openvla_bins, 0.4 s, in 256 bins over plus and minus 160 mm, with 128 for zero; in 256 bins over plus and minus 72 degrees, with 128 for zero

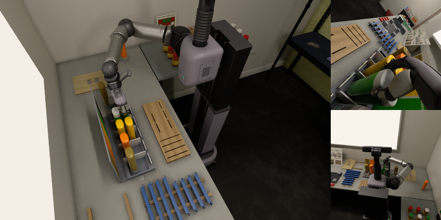R -199 -8 987, -1 60 80, 38 74 -55, 44, tips 14 9 105, 21 65 105, 5 68 105, -8 37 47. Base. Camera 955, 1 -60 -80

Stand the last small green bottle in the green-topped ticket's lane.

127 134 135 128 128 128 94 128 128 128 128 128 128 128 128 128 128 128 128 128 128 128
